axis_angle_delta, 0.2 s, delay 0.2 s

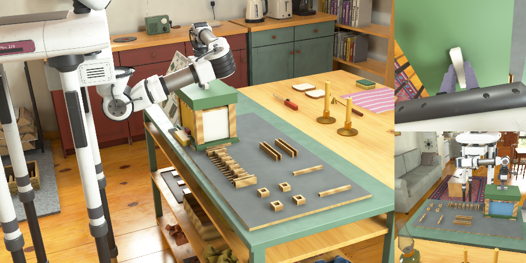R 599 336 249, -1 1 -100, 99 13 0, 17. Base. Camera 236 -1453 807, 16 91 -39, 98 -21 -7

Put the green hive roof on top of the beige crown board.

position: 0.0 0.0 -0.4; gripper: 0.8
base: 0.0 0.0 0.0
